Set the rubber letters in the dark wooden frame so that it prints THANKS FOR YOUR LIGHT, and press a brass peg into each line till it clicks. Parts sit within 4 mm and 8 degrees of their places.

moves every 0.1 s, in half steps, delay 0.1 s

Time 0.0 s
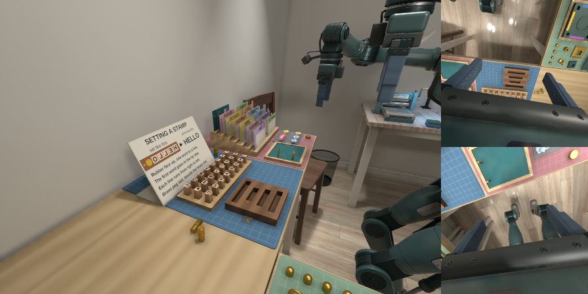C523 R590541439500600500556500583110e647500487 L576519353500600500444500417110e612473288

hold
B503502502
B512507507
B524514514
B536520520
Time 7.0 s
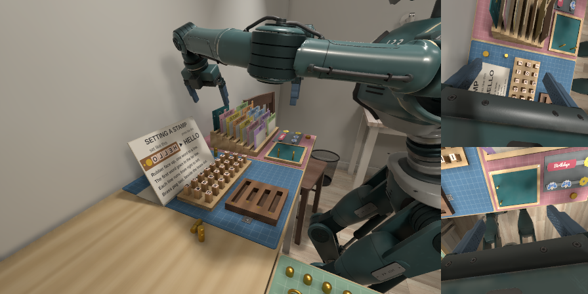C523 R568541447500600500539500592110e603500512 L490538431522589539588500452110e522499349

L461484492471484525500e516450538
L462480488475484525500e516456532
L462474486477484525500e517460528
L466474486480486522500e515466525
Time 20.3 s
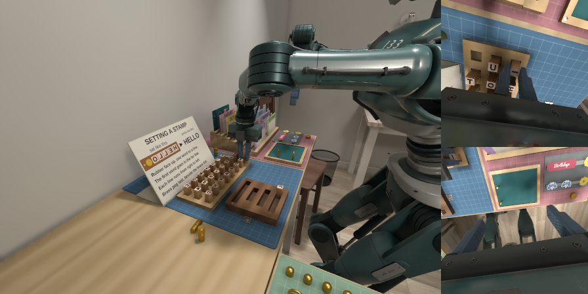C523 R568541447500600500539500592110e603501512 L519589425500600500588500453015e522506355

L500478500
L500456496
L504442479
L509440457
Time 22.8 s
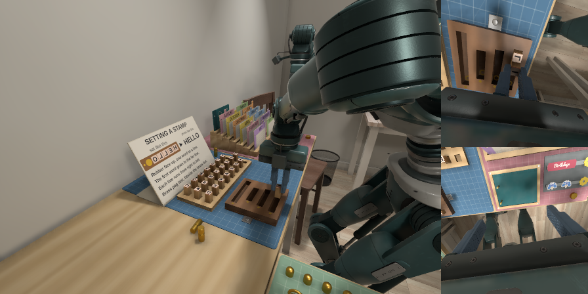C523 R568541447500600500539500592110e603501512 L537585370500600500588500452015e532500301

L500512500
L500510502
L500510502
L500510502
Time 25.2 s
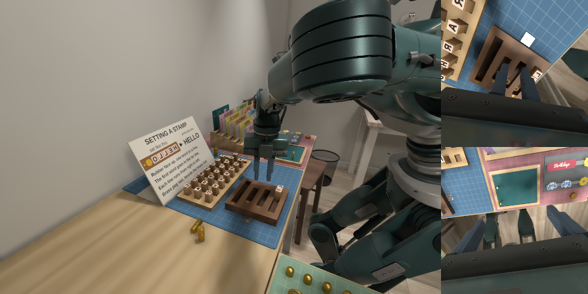C523 R568541447500600500539500592110e603501512 L526581381500600500600500492023e527499311

L423500569500422500503e480502571
L423500569500422502500
L423498567500422502500
L423498567500424500500
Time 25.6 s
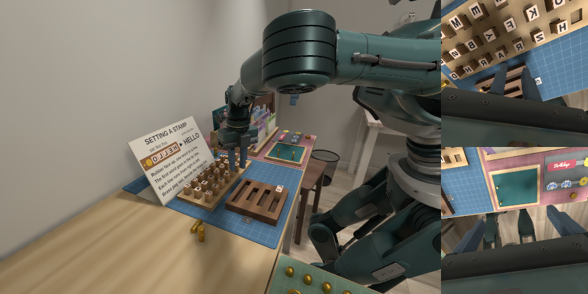C523 R568541447500600500539500592110e603501512 L509581395500600499588500548026e523500327

L428504562500430500500
L445514548500444502500
L463518530500464502500
L483510514500484502500
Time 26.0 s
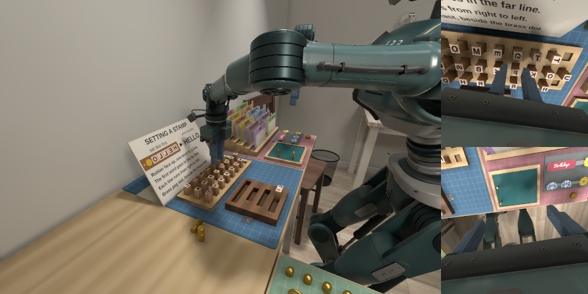C523 R568541447500600500539500592110e603501512 L494582408500600499553500585026e521503342

L494502503
L500500498500500500500
L500500498500500500500
L500506500
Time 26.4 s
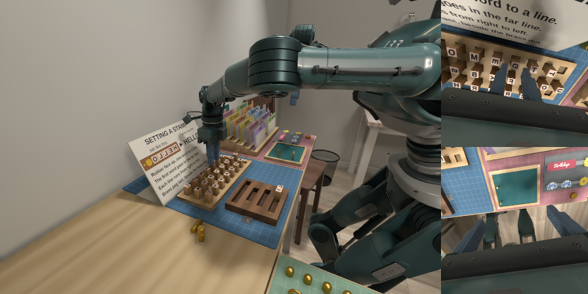C523 R568541447500600500539500592110e603501512 L492583410500600499547501588026e521505345

L498516500
L500526500
L500526500
L500520500500500502497
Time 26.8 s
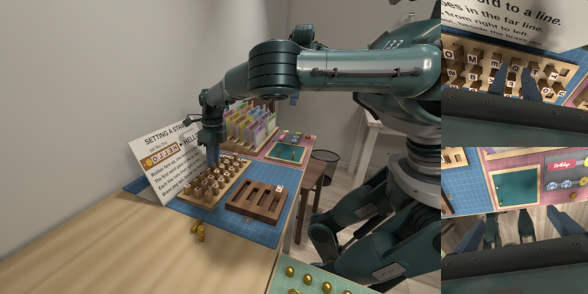C523 R568541447500600500539500592110e603501512 L492586410500600499547501588026e521506346

L500508500500500502497
L500502500500500500477
hold
hold
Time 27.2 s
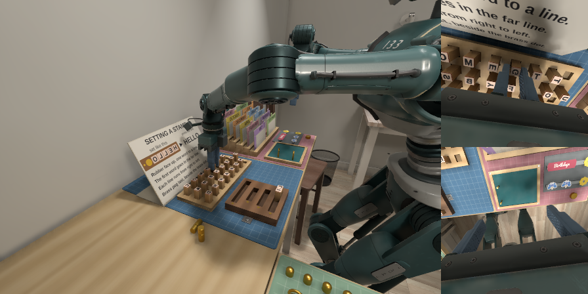C523 R568541447500600500539500592110e603501512 L492589410499600499547501588016e521508346

hold
L500492500
L500470500
L505448493500508500500
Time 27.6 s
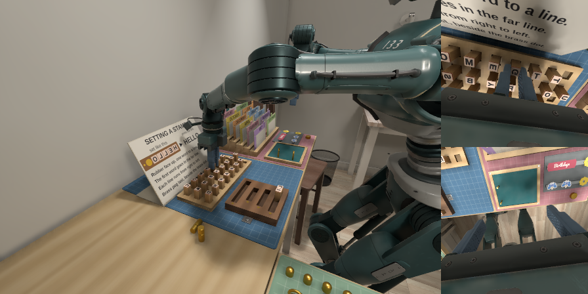C523 R568541447500600500539500592110e603501512 L492588410500600499547501588015e521507346

L518438478500522500500
L536448460500542500500
L552472440500562500500e505472423
L564492426500576500500e510480412
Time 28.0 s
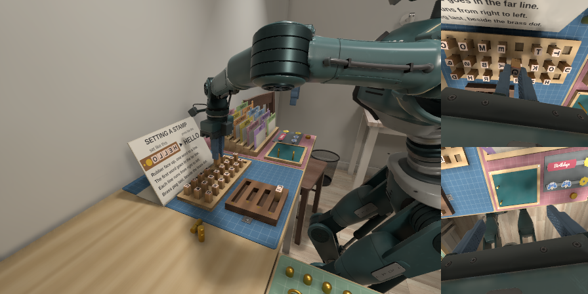C523 R568541447500600500539500592110e603501512 L497576404499600500565501576015e521501338

L568500422500582498500e515488414
L568500422500582498500e519494417
L568502422498582500500e525496415
L568502420498582500500e529500418
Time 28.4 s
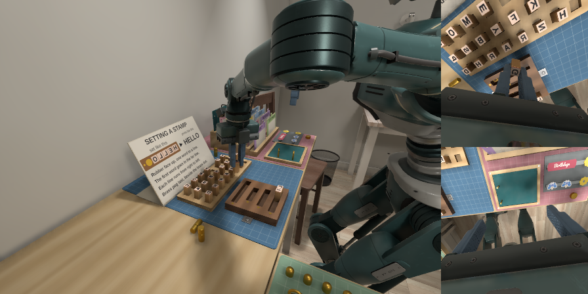C523 R568541447500600500539500592110e603501512 L512576388499600500597501526015e524498319

L568502420498582498500e533504420
L566506426500578498500e537506421
L566518438500566498500e533510438
L559530453500550500500
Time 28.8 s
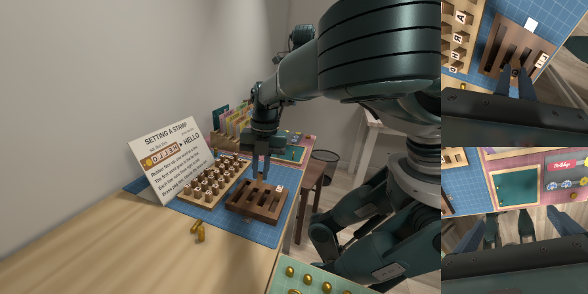C523 R568541447500600500539500592110e603501512 L526577372499600501595501468015e532498302

L545534473498526500500
L531532488
L514518496
hold
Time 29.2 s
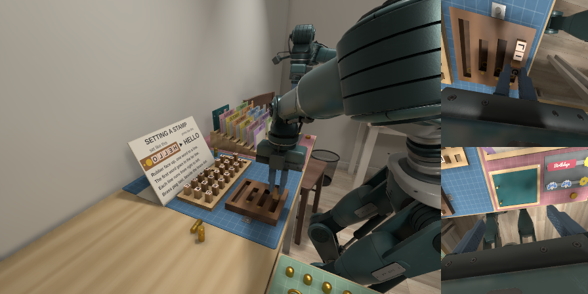C523 R568541447500600500539500592110e603501512 L535583367500600500588500452015e535501296

L500500500
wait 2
L500504502
L500508502
L500510502
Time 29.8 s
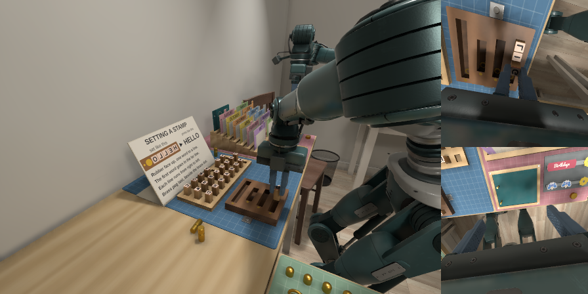C523 R568541447500600500539500592110e603501512 L536584367500600500588500453015e535502297

L500510502
L502512500
L500512500
L500510502
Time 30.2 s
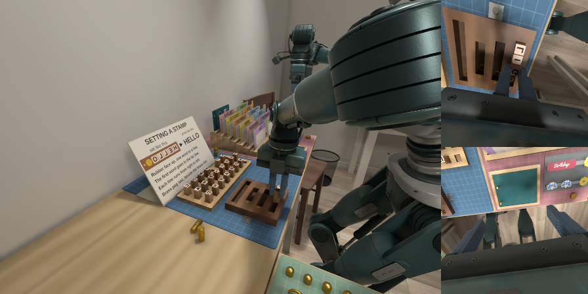C523 R568541447500600500539500592110e603501512 L536586367500600500588500453015e534503297

L500510502
L500510500
L500506500
hold
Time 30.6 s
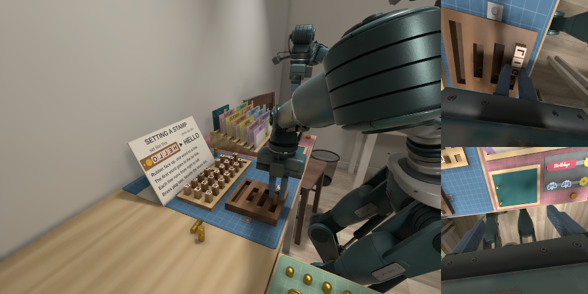C523 R568541447500600500539500592110e603501512 L536588367500600500588500453015e534504298

hold
L502502500502500500510
L502502500502500500508
L500502500
hold
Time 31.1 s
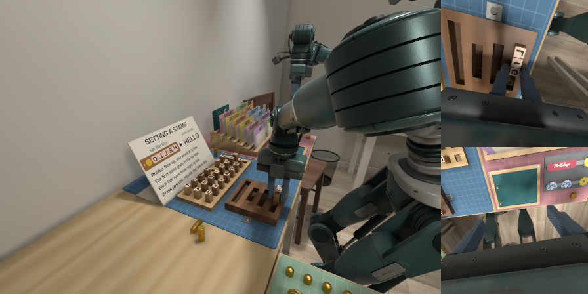C523 R568541447500600500539500592110e603501512 L536589367500600500588500453023e534504298

L500492500
L500470500
L500446500
L500428500e513470487
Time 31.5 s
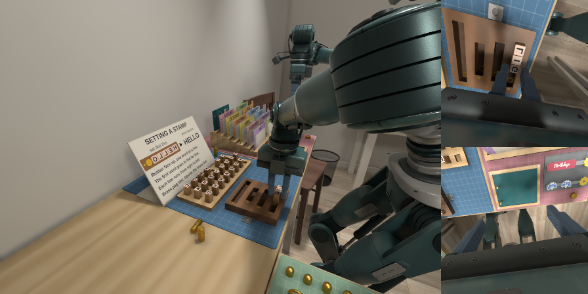C523 R568541447500600500539500592110e603501512 L536585367500600501588501453023e534503297

L498420500e513464489
L488420503
L471434507
L437462515
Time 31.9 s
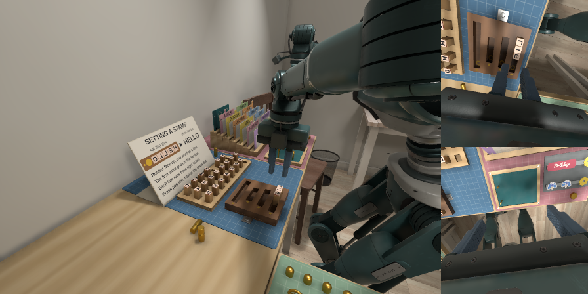C523 R568541447500600500539500592110e603501512 L534568368500600501588501453023e537496294

L412486522
L402498523
L402500523500500500503e475492545
L402500525
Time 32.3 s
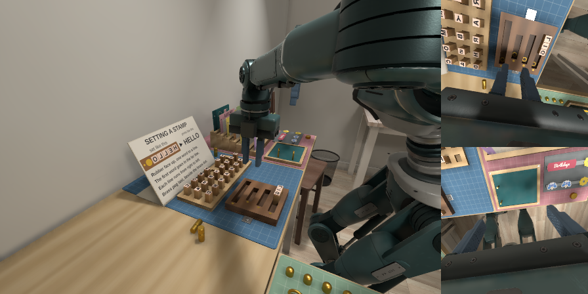C523 R568541447500600500539500592110e603501512 L516565372500600500588500453023e534495299

L404504525
L414518520
L433538516
L465562508
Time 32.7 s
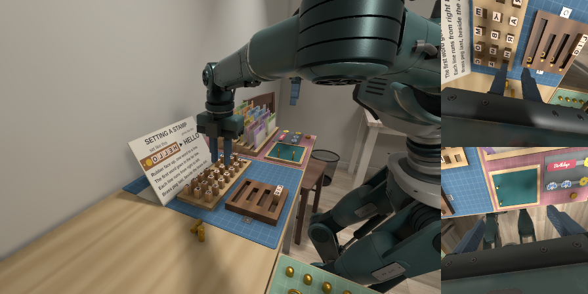C523 R568541447500600500539500592110e603501512 L496567376500600500588500453026e529495309

L490576503
L502570500
L502552500
L500526500
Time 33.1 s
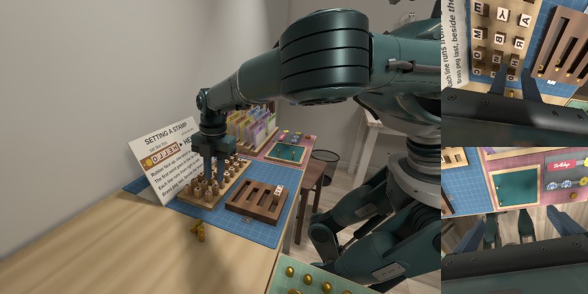C523 R568541447500600500539500592110e603501512 L494581377500600500588500453026e526501313

hold
hold
L500512500e497498508
L500524500498500500500
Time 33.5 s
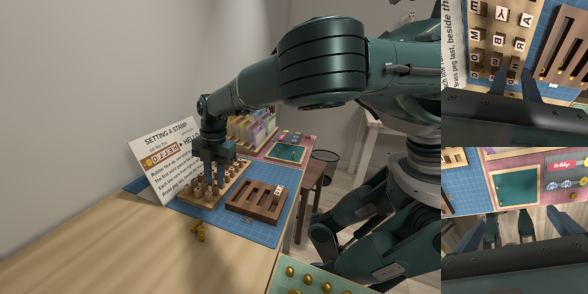C523 R568541447500600500539500592110e603501512 L494584377500600500588500453026e526503314

L500526500
L500522500
L500514500
hold
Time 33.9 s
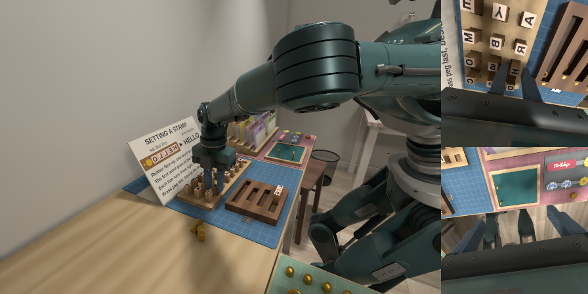C523 R568541447500600500539500592110e603501512 L494589377500600499588500453026e525504316

hold
L500498500500500500497
L500500500500500500497
L500500500500500500475
hold
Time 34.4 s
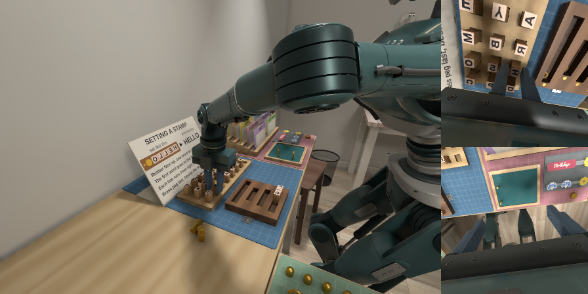C523 R568541447500600500539500592110e603501512 L494589377500600499588500453019e525504316

hold
hold
L500496500
L500476500
L504452498
